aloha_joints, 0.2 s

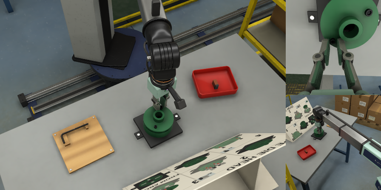R joints 67 92 191 190 0 -91 -24, 384 -772 74, 0 0 -100, -67 -74 0, 14. Torso joints 650. Base. Camera 461 -1327 944, -13 55 -83, 97 24 1
[1.162, 1.597, 0.191, 0.190, 0.000, -1.594, -0.426, 0.15, 0.650, 0.000, 0.000, 0.000]

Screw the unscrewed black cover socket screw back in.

[1.166, 1.597, 0.192, 0.192, 0.002, -1.594, -0.927, 0.15, 0.650, 0.000, 0.000, 0.000]
